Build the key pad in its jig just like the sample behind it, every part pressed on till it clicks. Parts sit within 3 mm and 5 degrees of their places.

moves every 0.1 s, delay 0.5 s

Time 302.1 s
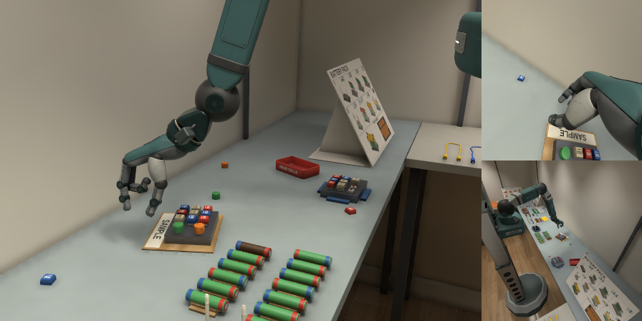C518 R446583430486596476407496538019t515523624i515570626m506544574e524458432

R485531490498501500500
R494529497
R499523501
R500514502
R500506501
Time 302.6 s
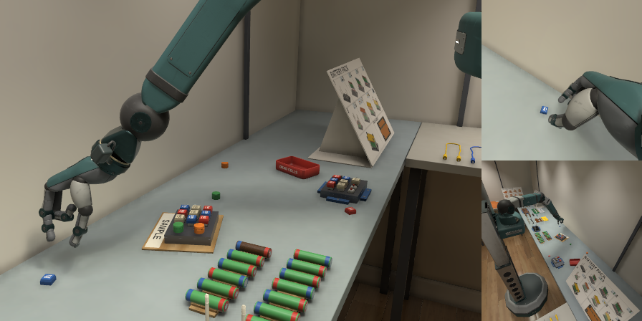C518 R423592412488594468407500537019t515523624i515570626m506544574e523484424

R500502501
hold
hold
hold
Rt500501500i500498500
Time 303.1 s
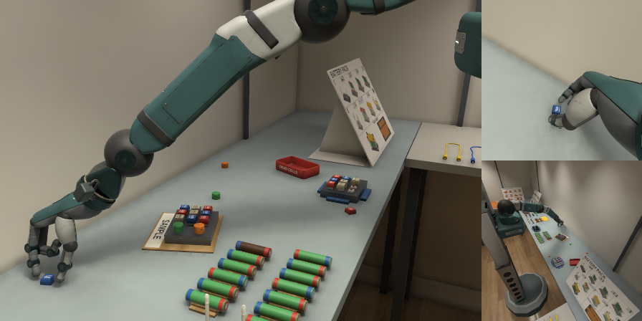C518 R422602411487594468407500537019t515523624i515570626m506544574e527501424

Rt500506500i500492500
Rt500503500i500496499
Rt501505499i501495498m500499498
Rt500504500i500494500m500499500
Ri500498501m500500501
Rt500503501i500497501
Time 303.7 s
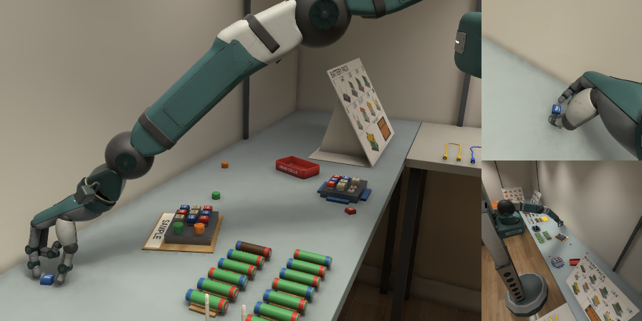C518 R422602411487594468407500538016t515525624i515567626m506544574e527501424

Rt500504500i500497500
Rt500505500
Rt500503499i501495499m500500499
Rt500503499i501495498m500500497
R500501500499501501500t500505498i501493498
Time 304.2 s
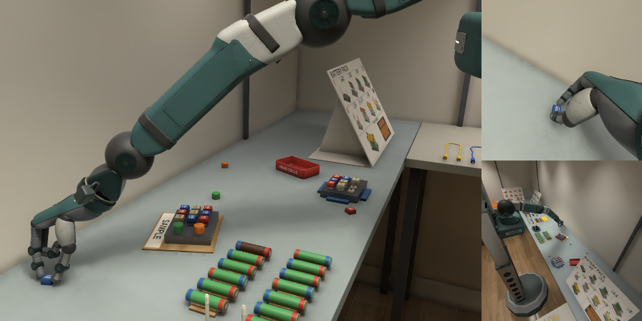C518 R422602411487594468407500538006t515531625i515561626m507544574e527501424

R501501500495505503500m500500497
R502502501491510504500t500506499m500500497
R502502502489512505500
R502502502489511506500
R502502502488511507500
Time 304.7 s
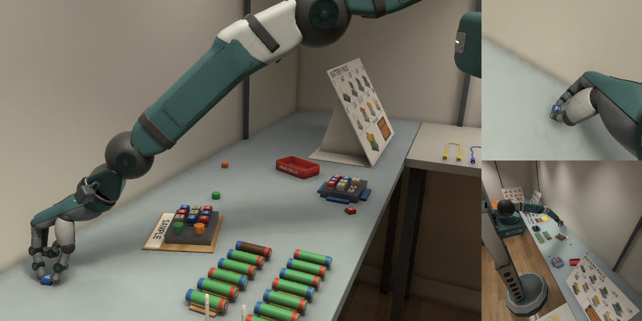C518 R422602411486594467408500538005t515532625i516559625m507544572e527501424

R502502501489510507500t500504499i500496499m500500499
R502502501493506505500t500501500i500499500
Rt500499500i500501500m500500501
Rt500496500i500503500m500500501
Rt500495500i500505500
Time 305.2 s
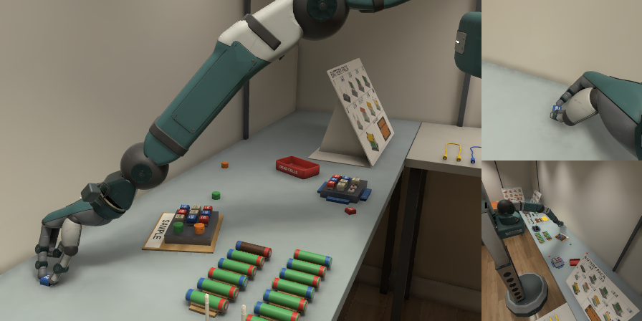C518 R422602412469584454417500555004t515532625i516559626m507544569e526498425

Rt500494499i500508499m500500502
Rt499494499i499505499
Rm500500502
Rt500501500m500500502
R500499500
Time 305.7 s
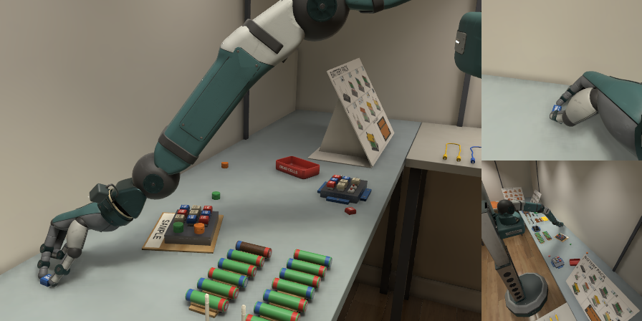C518 R422602412463579451420500560009t516529625i516562626m507544570e526499425

R500498500t500503500m499500502
Rt500502500
hold
hold
R500491500502499500500
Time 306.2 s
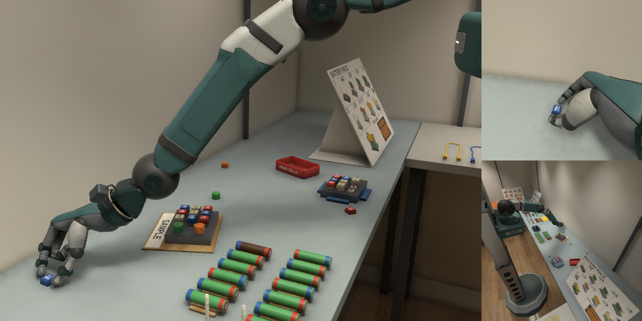C518 R422602412463579451420500560015t515525624i515567625m507544573e526498425

R500483499505496500500
R499484498513489501500
R499491497521483502500t499496500i500503500
R499495497525479503500
R499496496525479503500t500497500
R500497496525479503500
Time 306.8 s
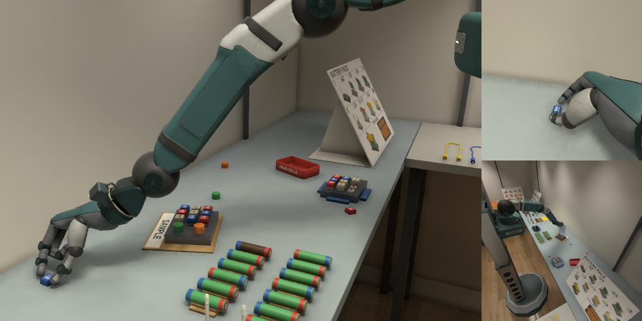C518 R422599412464580452419498558014t515527624i515567625m506544574e525493425

R500498496526479503500
R501498496526479503500
R501498495525479503500
R501500495525479503500
R501502496525479504500
